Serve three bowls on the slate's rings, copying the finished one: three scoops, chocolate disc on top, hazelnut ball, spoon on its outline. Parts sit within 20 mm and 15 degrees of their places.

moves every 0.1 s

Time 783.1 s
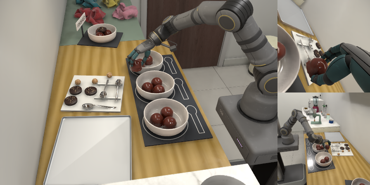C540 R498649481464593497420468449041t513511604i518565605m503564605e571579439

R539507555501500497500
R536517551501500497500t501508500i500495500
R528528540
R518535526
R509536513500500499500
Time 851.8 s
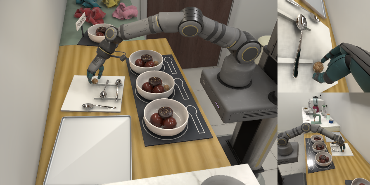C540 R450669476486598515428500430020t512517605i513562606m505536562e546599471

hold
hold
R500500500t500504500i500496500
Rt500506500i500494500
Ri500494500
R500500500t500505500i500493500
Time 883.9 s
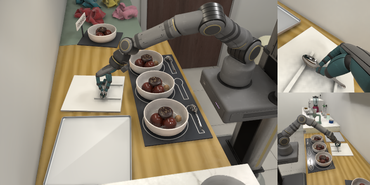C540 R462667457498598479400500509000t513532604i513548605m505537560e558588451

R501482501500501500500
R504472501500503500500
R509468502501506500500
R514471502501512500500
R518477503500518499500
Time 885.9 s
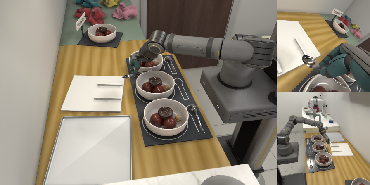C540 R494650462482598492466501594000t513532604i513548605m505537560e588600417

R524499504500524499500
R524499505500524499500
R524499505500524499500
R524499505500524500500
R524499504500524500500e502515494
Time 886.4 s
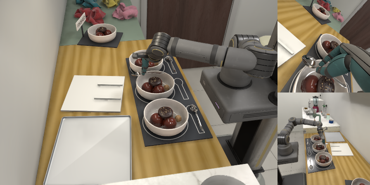C540 R504650464480598499499501600000t513532604i513548605m505537560e590606414

R524499505500525500500
R524499505499525499500
R524500505499524499500
R523499505499524499500
R523499505500524499500
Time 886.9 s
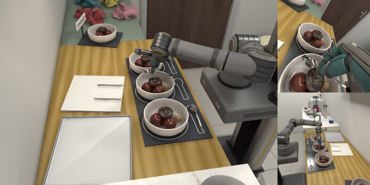C540 R513650465481598504530502595000t513532604i513548605m505537560e591611413

R523499505500524499500
R524499505500524500500
R524500505499524500500
R524500505499524500500
R523500505499524499500e495505500
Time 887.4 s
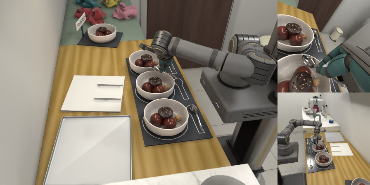C540 R524650467484598510564503577000t513532604i513548605m505537560e590612412

R523501504500524499500e494507500
R523502504500524499500
R523503505500524500500
R523504505499525500500e496496502
R522505505499525500500e498489503
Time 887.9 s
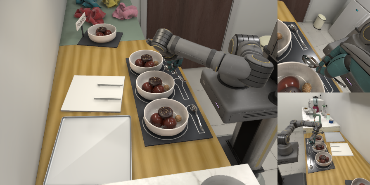C540 R534651469488598514586503551000t513532604i513548605m505537560e588614412

R522507505499524500500e500484504
R521510505500524500500e499483505
R519512504500523500500e498483506
R516513504499522500500e495484507
R514515503499519500500e495491505
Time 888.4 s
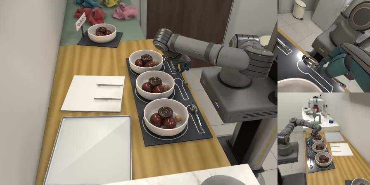C540 R542655470493598517598504520000t513532604i513548605m505537560e588607414

R512521503500514500500e497499501
R510527503500509500500e498507498
R506530502
R503529501
R501524501
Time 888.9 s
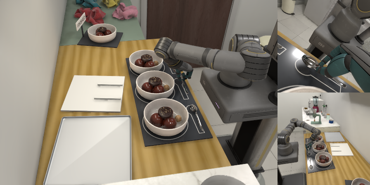C540 R546665471495598518600504509000t513532604i513548605m505537560e586609414

R500518501
R500511501
hold
hold
hold
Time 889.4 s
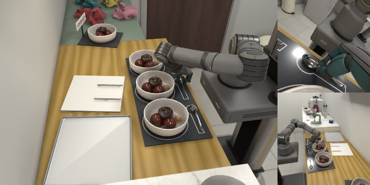C540 R546670471495598518600504509000t513532604i513548605m505537560e586611414

hold
Rt500501500i500499500
Rt500499500i500500501
Ri500501500
Rt500498500i500502500
Rt500497500i500503499
Rt500497500
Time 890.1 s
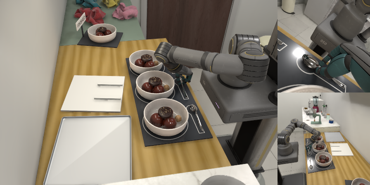C540 R546670471495598517600504509000t513530604i513549605m505537560e586611414

Rt500497500m500500501
Rm500500502
Rt500498500
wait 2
R500493500
R501485499
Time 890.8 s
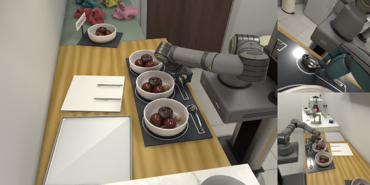C540 R546670471495598518600504509005t512527604i513551605m505537562e586611414

R505475497
R509466494t500497500i499504500
R514459490t500491500i499509500
R518456487t500487500i499514500e529473505
R517460488e528474506
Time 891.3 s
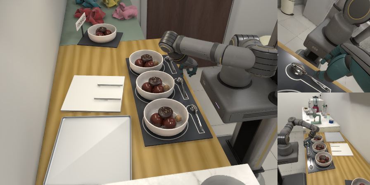C540 R550656468494598518599504509016t512520605i513559605m505537562e593604414

R514468491
R509481495
hold
R501497499
hold
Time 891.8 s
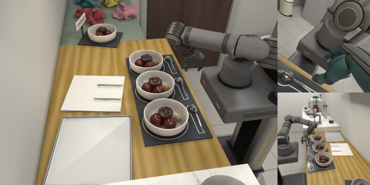C540 R554648465494598517599504509025t512513604i512566605m505537562e600599415

hold
hold
hold
hold
hold
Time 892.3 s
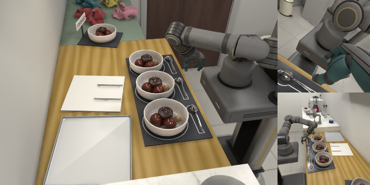C540 R554648465495598517600504509025t512513604i512566605m505537562e600599415

hold
hold
hold
hold
hold
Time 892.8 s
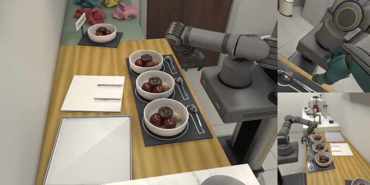C540 R554648465495598517600504509025t512513604i512566605m505537562e599600415

done
